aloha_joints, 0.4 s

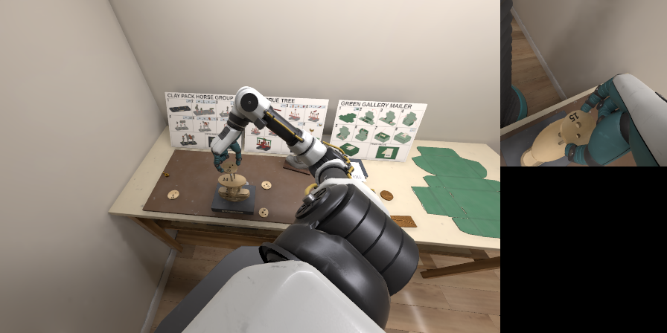R joints 18 54 121 99 -100 -29, 359 -270 252, -16 4 -99, 26 97 0, 31, tips 15 13 124, 15 74 125, 6 45 63, -10 43 56, -22 41 51. Torso joints 446. Base. Head -45 50. Camera 45 -60 694, 45 -45 -77, -71 -71 0
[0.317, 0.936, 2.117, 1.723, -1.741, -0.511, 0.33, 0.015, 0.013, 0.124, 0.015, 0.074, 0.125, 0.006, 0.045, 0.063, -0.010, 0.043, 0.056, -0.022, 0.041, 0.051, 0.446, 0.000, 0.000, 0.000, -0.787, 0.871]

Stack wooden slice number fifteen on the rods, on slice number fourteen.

[0.281, 0.944, 2.131, 1.716, -1.712, -0.522, 0.17, 0.015, 0.026, 0.123, 0.016, 0.063, 0.123, 0.006, 0.044, 0.063, -0.010, 0.042, 0.056, -0.021, 0.041, 0.051, 0.446, 0.000, 0.000, 0.000, -0.786, 0.872]
